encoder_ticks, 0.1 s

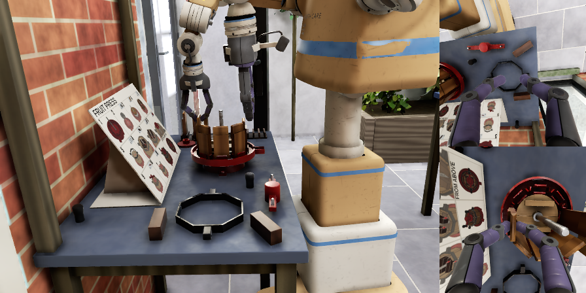R joints 104 -1 -124 79 -71 19 -4, 407 -158 169, -4 -21 -98, -99 15 1, 3, tips 0 -10 146, 0 10 146. L joints 129 36 -124 124 -62 25 70, 310 248 275, -9 -6 -99, 23 97 -8, 22, tips 0 19 146, 0 -19 146. Torso joints 591. Base. Camera 427 947 441, -7 -94 -32, -99 9 -5
3226,2035,638,2951,1239,2263,2006,3,0,-10,146,0,10,146,3511,2461,636,3460,1341,2333,2849,22,0,19,146,0,-19,146,591,0,0,2048

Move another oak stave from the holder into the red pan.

3218,2034,635,2949,1243,2256,2007,0,0,4,138,0,-12,135,3511,2461,636,3460,1341,2333,2849,22,0,19,146,0,-20,146,591,0,0,2048
